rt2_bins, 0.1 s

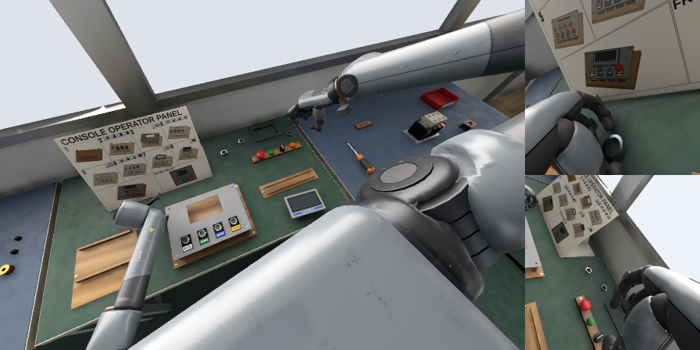R 421 -396 290, 0 0 -100, 91 42 0, 19, tips 17 22 108, 26 70 109, 6 44 75, -13 40 66. L 583 213 -1, 1 1 -100, -86 -50 -2, 24, tips 17 -19 107, 26 -74 109, 6 -44 75, -13 -40 67. Base. Head -33 57. Camera 108 -38 715, 46 -29 -84, -54 -84 0

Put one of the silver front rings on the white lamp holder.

0 128 128 128 128 128 128 206 128 128 128 128 128 128 128 128 128 128 128 128 128 128 128 128 128 128 207 127 126 128 127 130 128 128 128 128 128 128 128 128 128 128 128 128
